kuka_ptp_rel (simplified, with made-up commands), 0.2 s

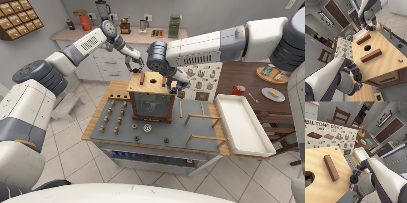R joints 112 10 -112 96 86 -98 139, 539 -54 311, 0 0 -100, 52 -85 0, 30, tips 15 24 124, 24 69 125, 6 70 125, -10 43 56, -22 42 51. L joints 85 30 -74 55 109 -77 -56, 676 168 310, 0 0 -100, -20 98 0, 31, tips 14 -24 124, 24 -71 126, 6 -69 125, -10 -42 57, -22 -41 51. Torso joints 864. Base. Head 6 50. Camera 128 9 692, 64 7 -76, 11 -99 0

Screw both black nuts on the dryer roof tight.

R: PTP_REL {A1 1.72, A2 5.11, A3 -1.04, A4 7.47, A5 -7.66, A6 9.46, A7 -13.79}
R: GRIP(32.0)
R: SET_thumb({thumb_x -0.1, thumb_y -0.9, thumb_z 0.0})
R: SET_index({index_x -0.1, index_y -1.0, index_z -0.1})
R: SET_middle({middle_x 0.0, middle_y 1.0, middle_z 0.0})
R: SET_ring({ring_x 0.2, ring_y -0.5, ring_z 2.4})
R: SET_little({little_x -0.5, little_y 0.4, little_z 1.3})
L: PTP_REL {A1 1.12, A2 5.03, A3 -4.02, A4 12.07, A5 -10.55, A6 10.54, A7 27.27}
L: GRIP(34.3)
L: SET_ring({ring_x -0.3, ring_y 0.4, ring_z 3.6})
L: SET_little({little_x 0.5, little_y 0.6, little_z 2.1})
